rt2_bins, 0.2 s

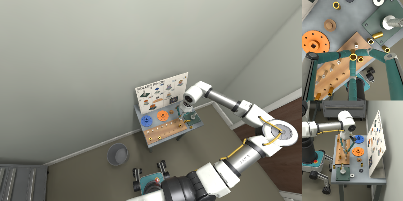R 480 -323 914, 1 0 -100, -92 -39 -1, 12, tips 0 -11 199, 11 6 200, -11 7 199. Base. Camera 195 -24 1724, 50 -12 -86, -24 -97 0

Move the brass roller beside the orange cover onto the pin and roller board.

0 104 114 114 128 128 128 255 128 128 128 128 128 128 128 128 128 128 128 128
